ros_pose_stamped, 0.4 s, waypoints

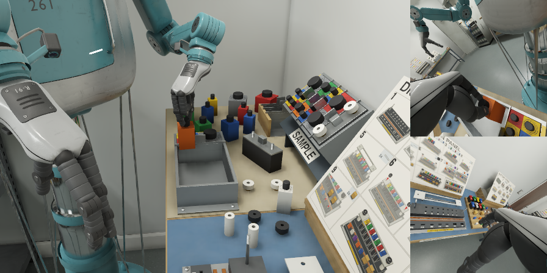R 507 -253 272, 0 0 -100, 100 0 0, 96, tips 15 -12 123, 21 106 124, 4 106 125. L 265 184 150, 0 0 -100, -27 96 0, 7, tips 15 -31 124, 15 -61 126, 7 -44 64. Base. Camera 814 -390 512, -57 68 -46, 77 64 -1
right_pose: {position: {x: 0.5075, y: -0.2533, z: 0.2723}, orientation: {x: 0.707, y: 0.707, z: 0.000, w: 0.000}}
right_gripper: {position: 0.0960}
right_thumb: {thumb_x: 0.0150, thumb_y: -0.0120, thumb_z: 0.1231}
right_index: {index_x: 0.0212, index_y: 0.1056, index_z: 0.1243}
right_middle: {middle_x: 0.0040, middle_y: 0.1063, middle_z: 0.1253}
left_pose: {position: {x: 0.2651, y: 0.1843, z: 0.1501}, orientation: {x: 0.136, y: -0.991, z: 0.000, w: 0.001}}
left_gripper: {position: 0.0072}
left_thumb: {thumb_x: 0.0151, thumb_y: -0.0306, thumb_z: 0.1242}
left_index: {index_x: 0.0153, index_y: -0.0613, index_z: 0.1256}
left_middle: {middle_x: 0.0069, middle_y: -0.0444, middle_z: 0.0635}
base: {forward: 0.0000, left: 0.0000, turn_left: 0.000}

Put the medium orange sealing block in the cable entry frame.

right_pose: {position: {x: 0.5075, y: -0.2534, z: 0.2723}, orientation: {x: 0.707, y: 0.707, z: 0.000, w: 0.000}}
left_pose: {position: {x: 0.2622, y: 0.1871, z: 0.1349}, orientation: {x: 0.116, y: -0.993, z: 0.013, w: -0.001}}
left_gripper: {position: 0.0000}
left_thumb: {thumb_x: 0.0171, thumb_y: -0.0505, thumb_z: 0.1177}
left_index: {index_x: 0.0182, index_y: -0.0423, index_z: 0.1188}
left_middle: {middle_x: 0.0068, middle_y: -0.0444, middle_z: 0.0634}
base: {forward: 0.0000, left: -0.0001, turn_left: 0.000}
